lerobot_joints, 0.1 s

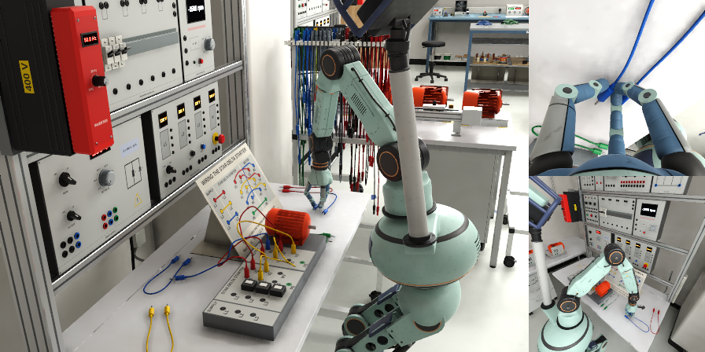R joints 38 32 122 20 19 122, 288 -257 28, 0 0 -100, -100 -2 0, 6, tips 0 -22 146, 5 1 146, -6 2 147. Torso joints 219. Base. Camera -184 1589 881, 33 -87 -36, -94 -34 -3
{"j1.pos": 38.2, "j2.pos": 31.9, "j3.pos": 122.0, "j4.pos": 19.5, "j5.pos": 19.1, "j6.pos": 122.4, "grip.pos": 4, "thumb_x.pos": 0.0, "thumb_y.pos": -22.1, "thumb_z.pos": 145.7, "index_x.pos": 5.0, "index_y.pos": 0.6, "index_z.pos": 146.1, "middle_x.pos": -5.8, "middle_y.pos": 2.2, "middle_z.pos": 146.5, "t1.pos": 218.9, "forward.pos": 0.0, "left.pos": 0.0, "turn_left.pos": 0.0}

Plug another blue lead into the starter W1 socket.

{"j1.pos": 38.4, "j2.pos": 29.6, "j3.pos": 122.3, "j4.pos": 17.8, "j5.pos": 21.0, "j6.pos": 124.0, "grip.pos": 5, "thumb_x.pos": 0.0, "thumb_y.pos": -13.7, "thumb_z.pos": 141.9, "index_x.pos": -9.9, "index_y.pos": -5.4, "index_z.pos": 137.1, "middle_x.pos": 8.8, "middle_y.pos": -5.1, "middle_z.pos": 137.7, "t1.pos": 219.0, "forward.pos": -0.1, "left.pos": 0.0, "turn_left.pos": 0.0}
